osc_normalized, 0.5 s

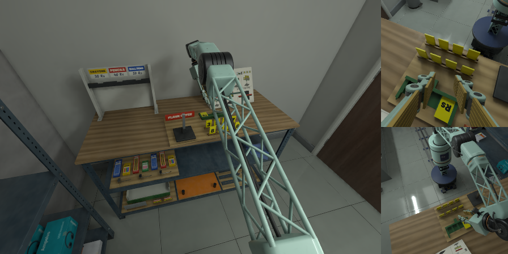R 966 -167 181, -45 -25 -86, -32 94 -11, 44. Base. Camera 63 190 710, 76 -18 -63, -23 -97 0

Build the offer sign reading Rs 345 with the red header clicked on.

[0.078, -0.299, -0.406, 0.182, -0.173, -0.416, 0.50, 0.000, 0.000, 0.000]
